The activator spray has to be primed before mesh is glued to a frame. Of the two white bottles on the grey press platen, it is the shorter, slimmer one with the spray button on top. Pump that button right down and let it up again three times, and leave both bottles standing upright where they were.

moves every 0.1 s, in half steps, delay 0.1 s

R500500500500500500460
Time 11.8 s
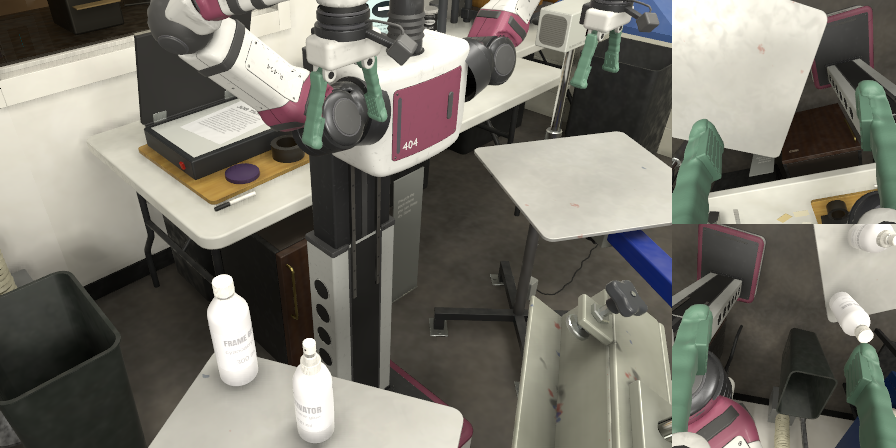C535 R500587427500600500425500434100e447553445 L618606516500600500424500435100e608551575

R496508490497504503460
R491520473493510504460
R486534453490518507460
R481544436486526508460
R478550428483528511460
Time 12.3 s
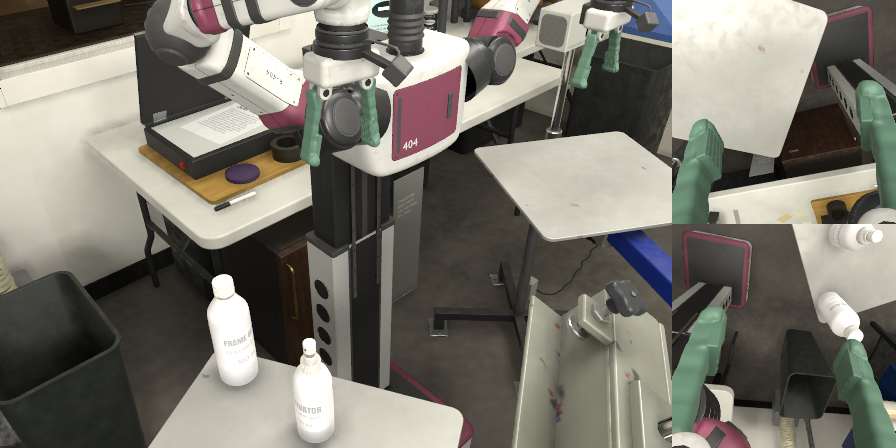C535 R497592420495600494418493443078e446555442 L618606516500600500424500435100e608551575

R478554428481528512460
R477554431481530512460
R479556433480530510460
R479556435480528510460
R480558437481528512462
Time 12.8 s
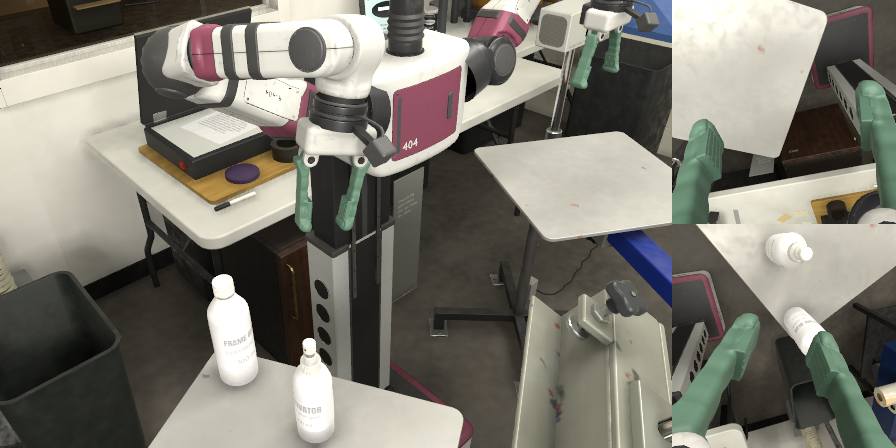C535 R491608400482596481407477470033e446563432 L618606516500600500424500435100e608551575

R479562438481530512500
R480564443480530510500
R488556454483524508500
R493544469488516505500
R495526483491510502500
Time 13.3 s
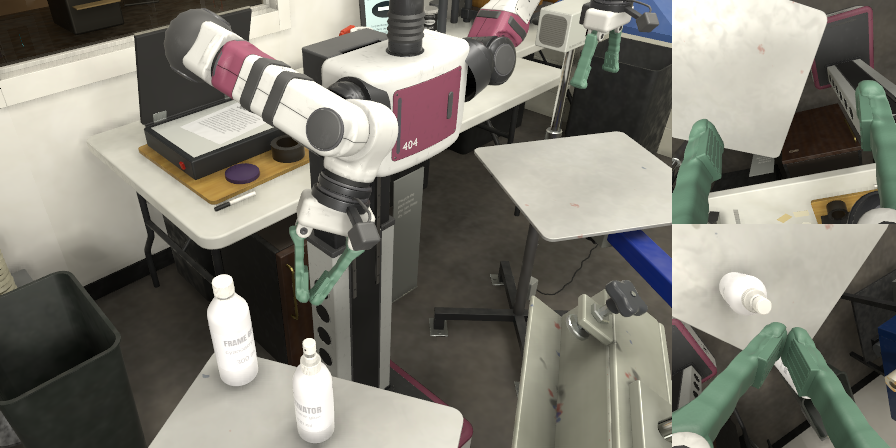C535 R486624385466590473406465499000e455557430 L618606516500600500424500435100e608551575

hold
hold
hold
R500502500
R497512494
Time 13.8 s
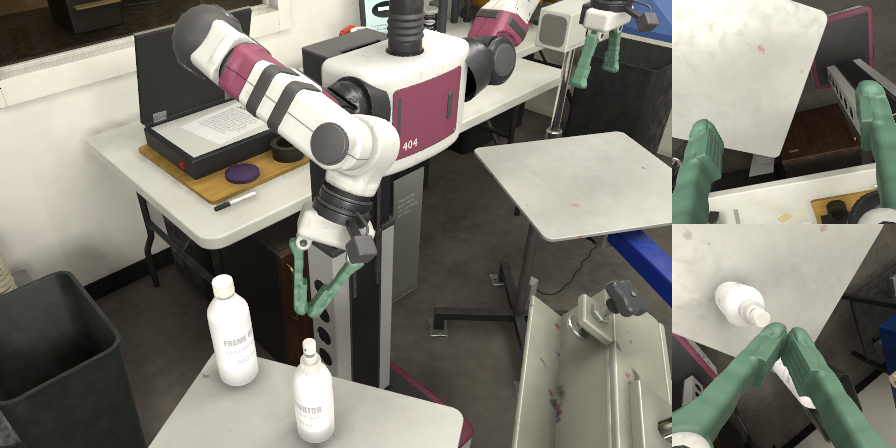C535 R485627384465589471407464503000e458556429 L618606516500600500424500435100e608551575

R492522488
R491530487
R492534488
R495534491
R499530496
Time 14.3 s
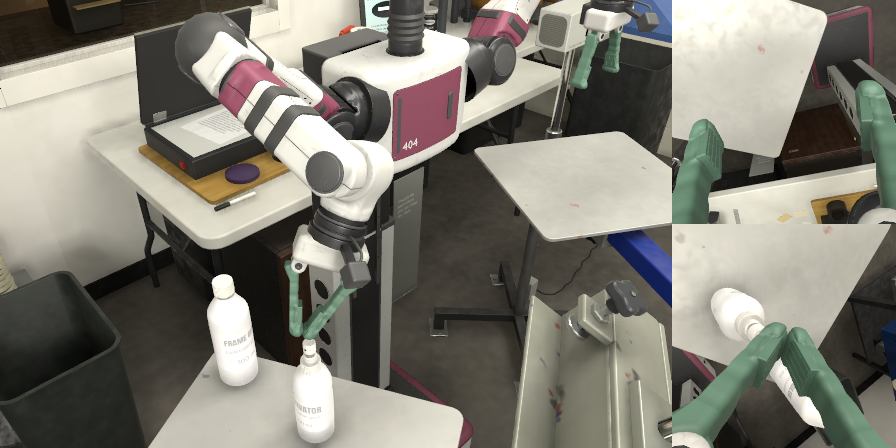C535 R483634381465589471407464503000e459557427 L618606516500600500424500435100e608551575

R501526499
R501524499
R499524499
R499524496
hold
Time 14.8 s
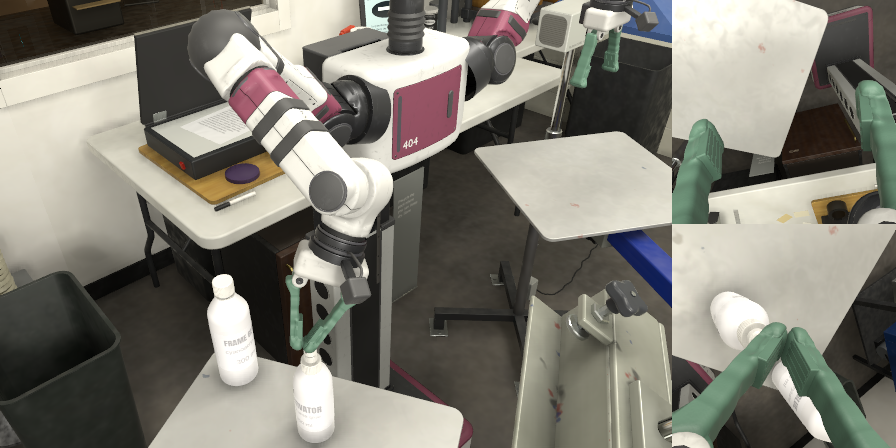C535 R483639381465589470407464503000e463557425 L618606517500600499424500435100e608551575

R497524494
hold
hold
R496512493
R496500496
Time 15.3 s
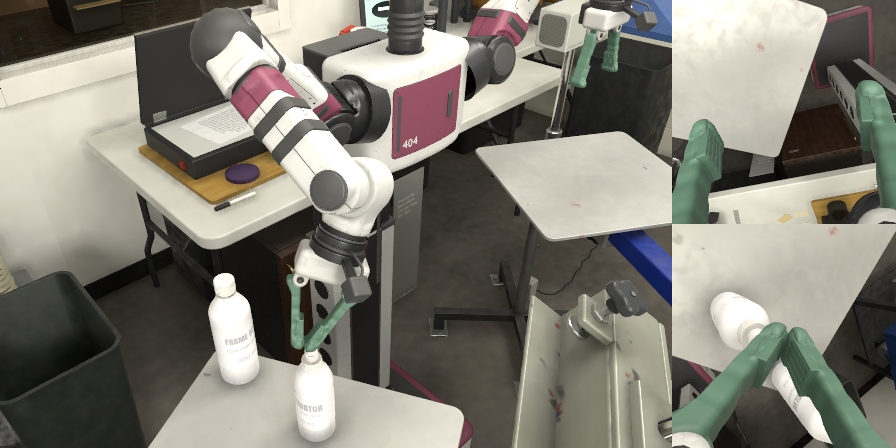C535 R484639381465589471407464503000e464556425 L618606517500600499424500435100e608551575

R497488497
R497484500
R499488501
R501496501
R501508501
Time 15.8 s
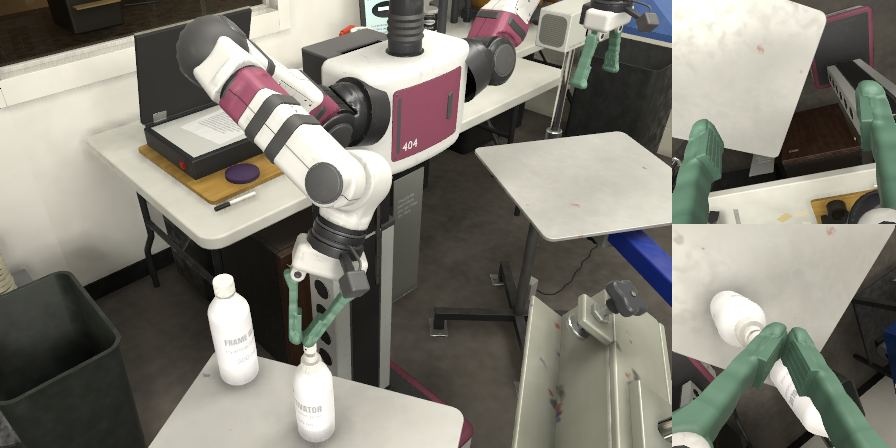C535 R483636381465589471407464503000e460558426 L618606516500600500424500435100e607551575

R500516500
R500518497
R499520496
R497522494
R497524494
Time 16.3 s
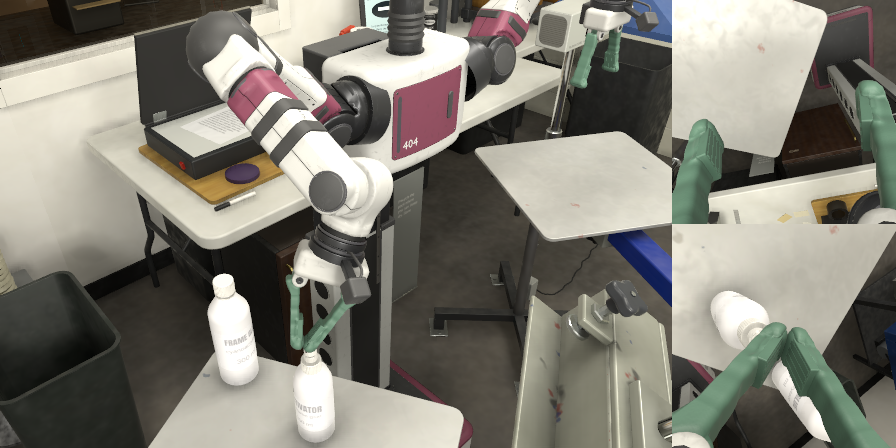C535 R484639381465589471407464503000e463557425 L618606517500600500424500435100e608551575

R497524494
hold
hold
hold
R496512496
